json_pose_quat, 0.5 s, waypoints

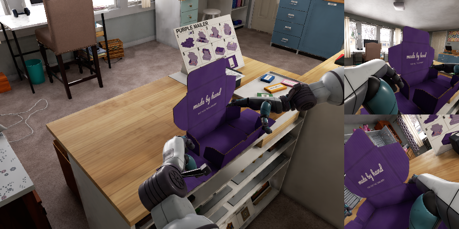R 530 -110 46, -2 91 -40, 100 1 -3, 119, tips 21 -41 132, 31 155 135, 6 158 134. L 502 192 72, 1 -70 -72, -89 33 -32, 69, tips 21 -13 154, 30 -103 155, 6 -103 155. Base. Camera 105 647 652, 61 -56 -57, -68 -74 0
{"right": {"position": [0.530, -0.110, 0.046], "rotation": [0.396, -0.595, -0.590, -0.375], "gripper": 0.119, "thumb": [0.021, -0.041, 0.132], "index": [0.031, 0.155, 0.135], "middle": [0.006, 0.158, 0.134]}, "left": {"position": [0.502, 0.192, 0.072], "rotation": [0.193, 0.484, -0.791, 0.322], "gripper": 0.069, "thumb": [0.021, -0.013, 0.154], "index": [0.030, -0.103, 0.155], "middle": [0.006, -0.103, 0.155]}, "base": [0.000, 0.000, 0.000]}

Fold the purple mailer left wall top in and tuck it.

{"right": {"index": [0.030, 0.154, 0.136], "middle": [0.006, 0.157, 0.135]}, "left": {"position": [0.492, 0.211, 0.074], "rotation": [0.116, 0.361, -0.884, 0.275], "middle": [0.006, -0.104, 0.155]}}
